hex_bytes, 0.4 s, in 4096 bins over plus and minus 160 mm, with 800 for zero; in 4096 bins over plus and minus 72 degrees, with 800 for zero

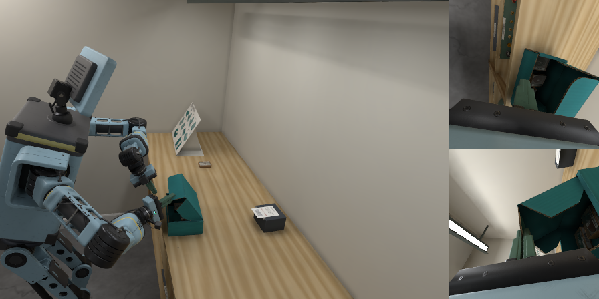R -148 724 1074, 68 -22 70, 25 97 6, 2. L -248 772 1181, 48 87 14, 83 -50 24, 0. Base. Camera 1754, 4 41 91, 99 -10 0

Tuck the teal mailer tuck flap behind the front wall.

80975080B67F8088ECFFF800800800800800800FF2800800800
